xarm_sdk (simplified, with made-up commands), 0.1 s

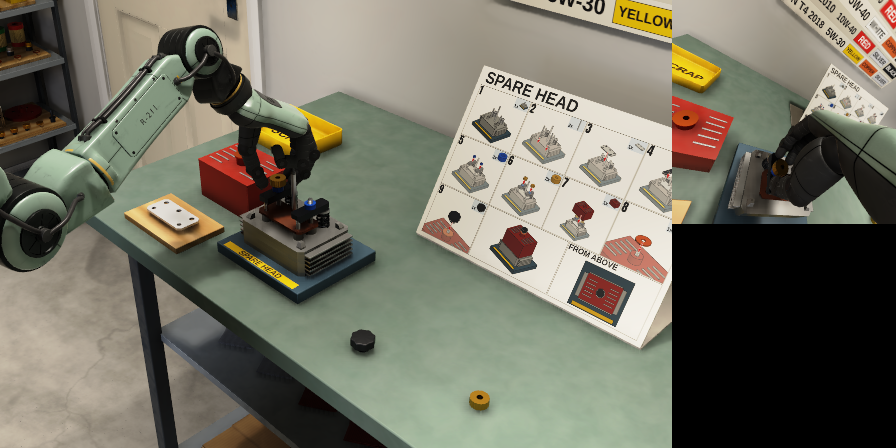R 722 203 139, 1 1 -100, 98 -22 0, 29, tips 19 32 148, 31 80 150, 8 80 149, -13 48 79. Base. Camera 111 -810 785, 49 69 -53, 81 -58 0
arm.set_servo_cartesian([722.2, 203.4, 139.3, 179.8, -0.7, 77.6])
arm.set_gripper_position(214)
arm.move_thumb(19.5, 32.2, 148.1)
arm.move_index(30.8, 80.3, 149.7)
arm.move_middle(7.8, 80.4, 149.4)
arm.move_ring(-13.0, 48.0, 78.6)
base.move(0.0, 0.0, 0.0)

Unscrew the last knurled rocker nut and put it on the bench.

arm.set_servo_cartesian([723.3, 204.2, 138.3, 180.1, -0.3, 59.3])
arm.set_gripper_position(181)
arm.move_thumb(19.5, 34.6, 148.1)
arm.move_index(30.8, 76.8, 149.7)
arm.move_middle(7.8, 76.9, 149.4)
arm.move_ring(-13.0, 48.8, 79.7)
